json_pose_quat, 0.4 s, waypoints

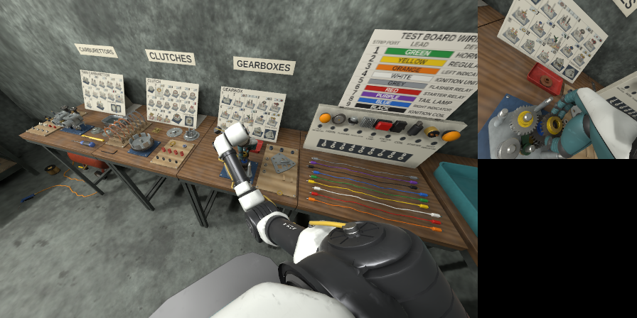R 552 -340 134, 0 0 -100, 57 -82 0, 37, tips 15 17 124, 24 69 126, 7 69 124, -10 43 56, -22 42 51. Base. Head -29 46. Camera 64 -42 688, 61 -33 -72, -48 -88 0
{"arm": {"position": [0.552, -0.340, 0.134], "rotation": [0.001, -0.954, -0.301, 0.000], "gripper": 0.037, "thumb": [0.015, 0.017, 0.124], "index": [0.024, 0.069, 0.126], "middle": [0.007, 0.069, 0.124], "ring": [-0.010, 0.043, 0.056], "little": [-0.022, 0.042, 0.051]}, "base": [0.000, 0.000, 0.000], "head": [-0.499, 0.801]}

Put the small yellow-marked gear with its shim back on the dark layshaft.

{"arm": {"position": [0.554, -0.344, 0.128], "rotation": [0.001, -0.954, -0.300, 0.000], "gripper": 0.022, "thumb": [0.020, 0.046, 0.116], "index": [0.022, 0.052, 0.121], "middle": [0.006, 0.057, 0.120], "little": [-0.021, 0.042, 0.051]}}
